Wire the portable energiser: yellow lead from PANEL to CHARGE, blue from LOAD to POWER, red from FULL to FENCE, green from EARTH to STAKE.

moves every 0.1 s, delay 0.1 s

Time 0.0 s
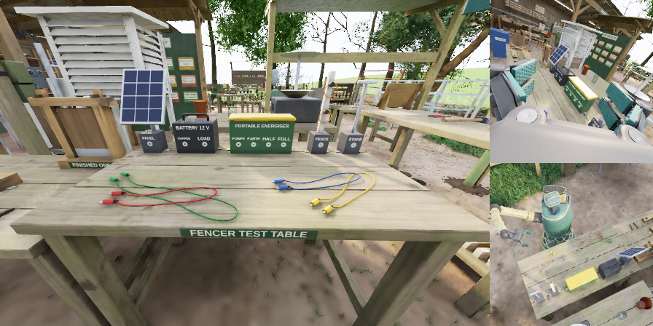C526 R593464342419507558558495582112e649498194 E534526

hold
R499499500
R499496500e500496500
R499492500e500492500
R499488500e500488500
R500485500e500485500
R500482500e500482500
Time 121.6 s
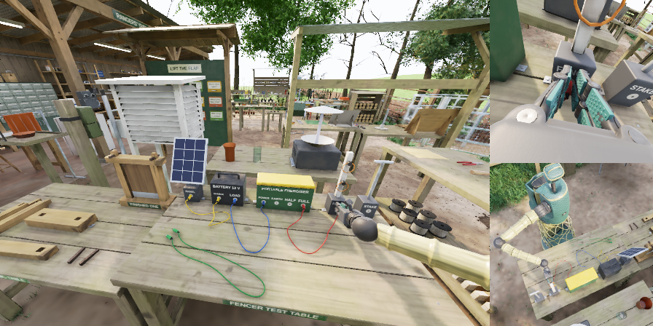C526 R623644417517537591598500482013e682592270 E490526

hold
R500499499
R497495494
R491489485
R478483478498498500500
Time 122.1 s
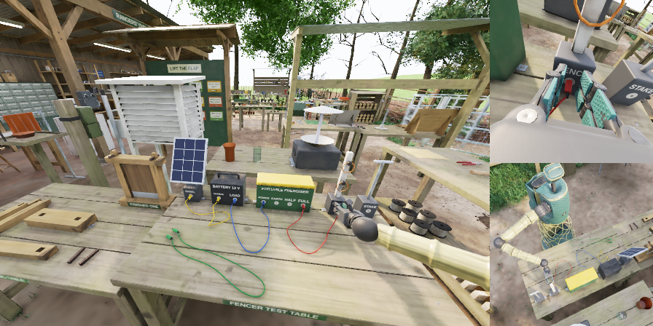C526 R622642415517537591598500482028e683596267 E490526

R461480475496495501500
R448482478494492501500
R441486482492489501500
R438489486491488500500
R438492489491487500500
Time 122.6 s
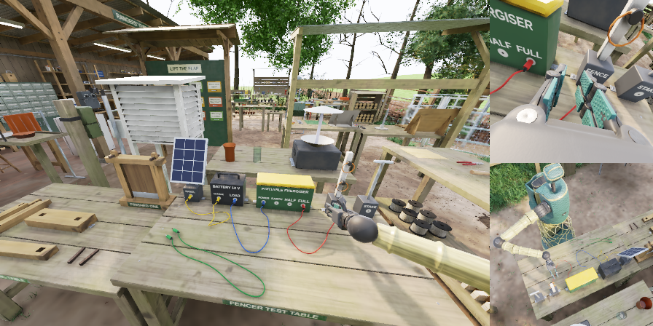C526 R601634404506545589600500493028e683594269 E490526

R438494492492487500500
R437495493493487500500
R436496493493486499503
R437497493494486499500
R438498495495486499504
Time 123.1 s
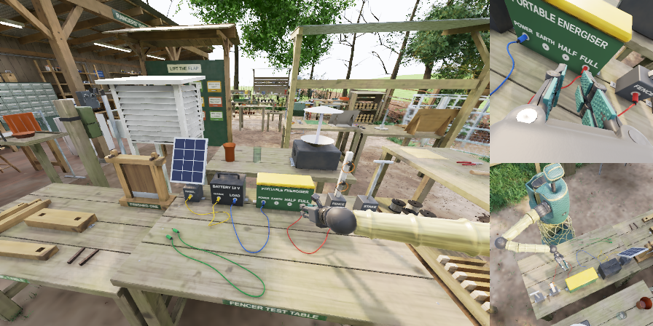C526 R568631399487557581599500516030e675565292 E490526

R437499496496486499500
R436499496497486499504
R438500496497486500500
R438500496498486500505
R438500497500486500500
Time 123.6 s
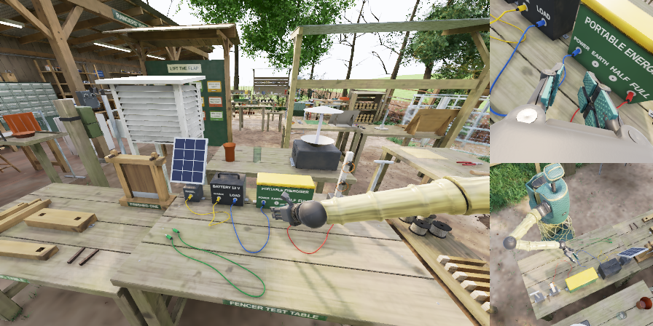C526 R535631396469562572592499540038e656544317 E490526

R437501497501486501505
R437502497501486501500
R438502497502486502505
R438503498503486503500
R437504498503486503505
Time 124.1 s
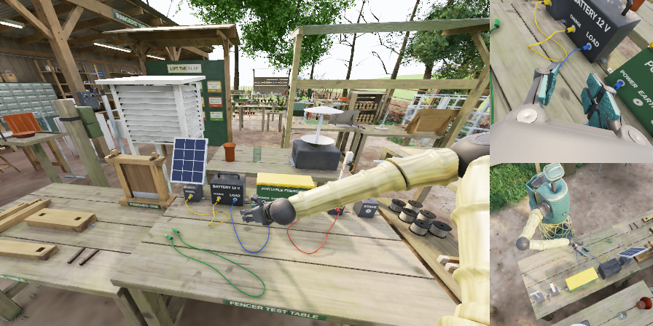C526 R502632394452561563579499561053e633538338 E490526

R438504499503486504500
R438505499504486505503
R438506498505486506500
R438507499505486506503
R438508500505487507500e464536527
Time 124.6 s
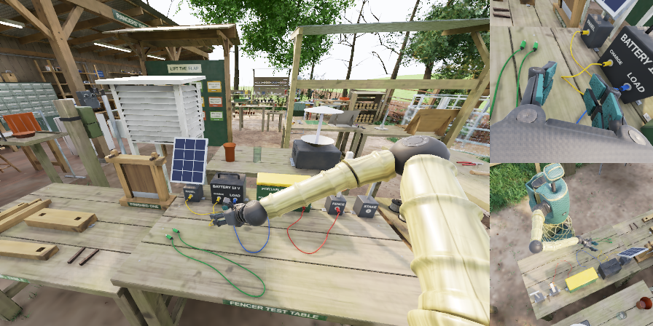C526 R469634392434554552561500579061e613546355 E490526

R438509500505488508500
R438512501505488508500
R443515502504490507500
R447517502503492506500
R457517502502495505500
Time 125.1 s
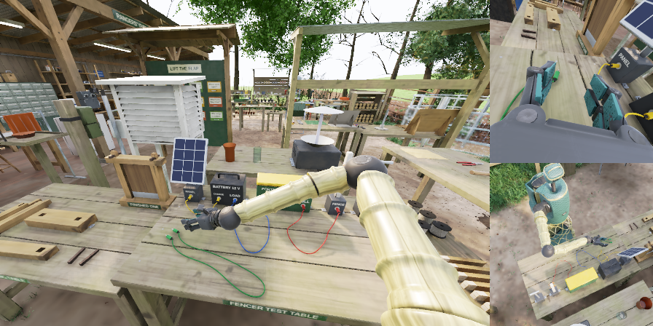C526 R436640392418542539543500590064e593567368 E490526

R472517503
R486513503
hold
R499501500
hold
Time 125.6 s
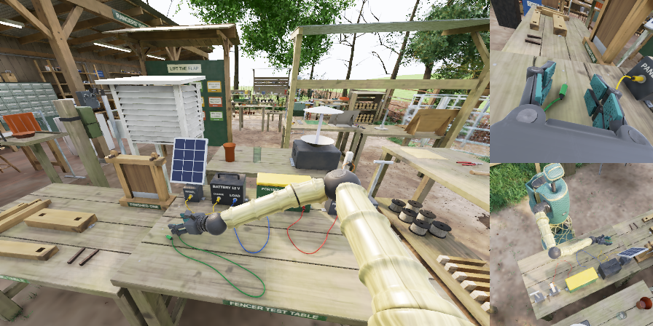C526 R422647393415537536539500592064e583580371 E490526

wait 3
R500500500
hold
hold
R497504500500502500461
R494508499500504500500
R492513499500505500500
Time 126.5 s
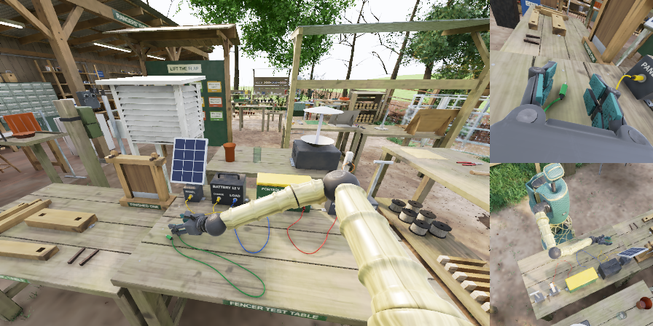C526 R421648393415537538541500591052e583581372 E490526

R492515499500506500500
R495516498e489510502
R497513499e494508501
R499510500e499509500
R500507500e498506500
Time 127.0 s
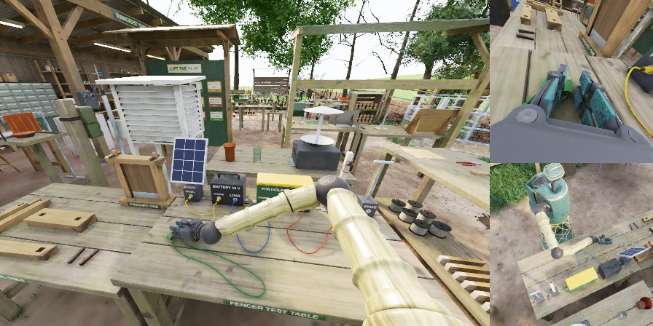C526 R419656392418537543546500589025e578586373 E490526

R500504500e498503500
R500504500500500499500e498502500
hold
hold
hold
R500503500
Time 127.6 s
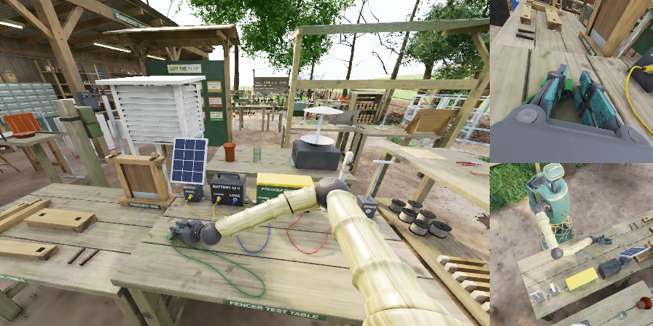C526 R419656392418537543546500589025e578588373 E490526

R500502500500500499490
R500502499500500499490
R500502499500500499490
R500502501500500499484
hold
hold
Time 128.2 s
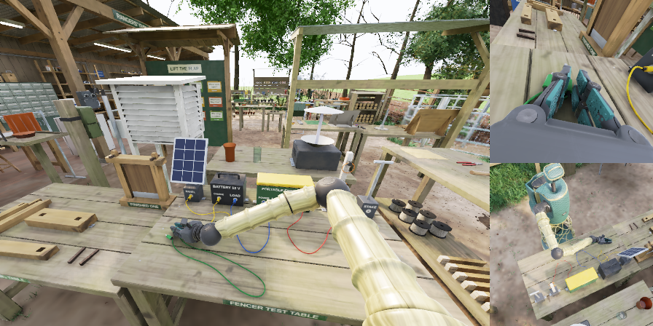C526 R419656392418537543546500589014e578588373 E490526

R501500501
R503493501
R506483501
R517472500499501499500
R531467499498503498500
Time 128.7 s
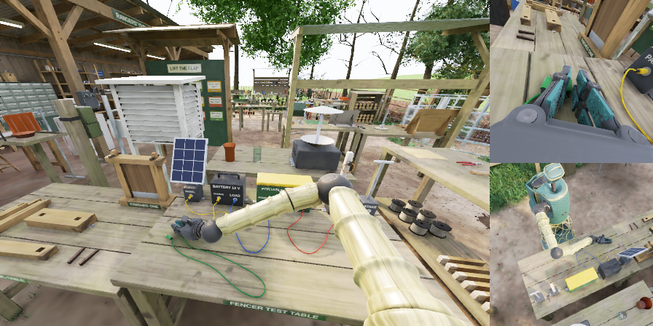C526 R421651392418538543546500589013e579584372 E490526

R544469500496507494500
R552475501495512491500
R556481502493516490500
R558485503492518490500e520443482
R560490504492519491500e520452481
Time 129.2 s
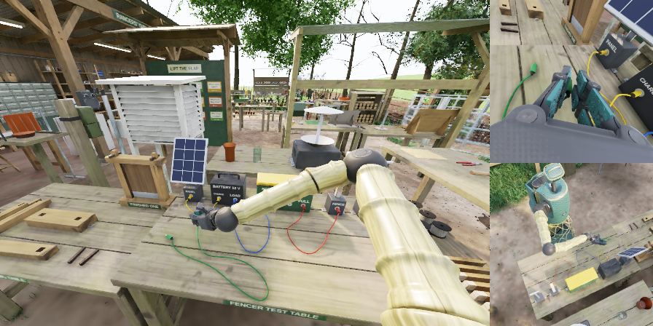C526 R450637393435553555565500576013e595553365 E490526

R561492504493520492500
R561495504494521495500
R561497504496521497500
R561499505498521498500
R561500505500522499500
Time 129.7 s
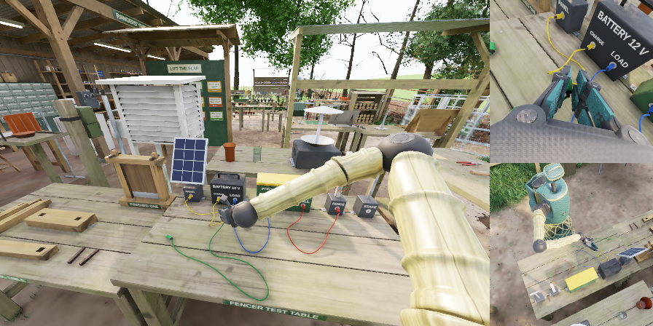C526 R479634396460562568586500551013e608543357 E490526

R561502505503522500500
R561504506505521501500
R560505507508521502500
R560506508510521501500
R559509510512520500500
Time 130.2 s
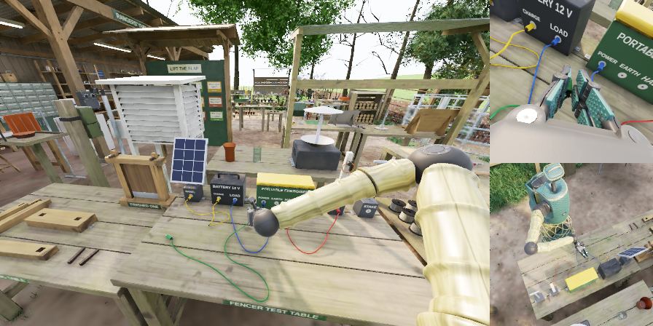C526 R511636399487555583599500515013e625549349 E490526

R558511513514519500500
R552514518513515499500
R543516521510511499500
R528514521
R514511518502502500500
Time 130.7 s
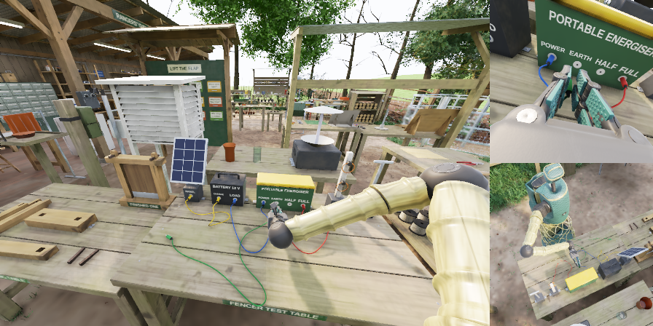C526 R538643408511537592599500488013e636560344 E490526

R505506510
hold
R500500500
hold
hold
hold
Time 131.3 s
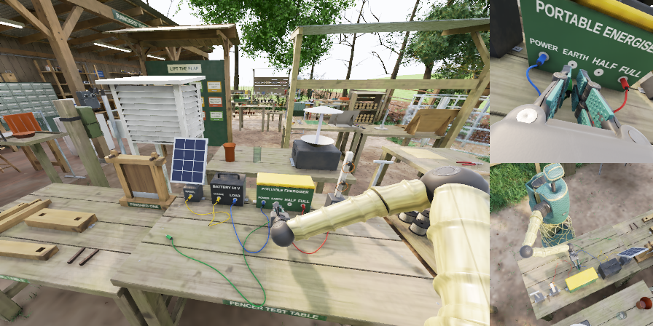C526 R541645412511537592599500488013e637562344 E490526

hold
hold
R499499499
hold
hold
R499500500
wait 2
R500500503500501499500
R501500508500502499500
R501500512500504500500
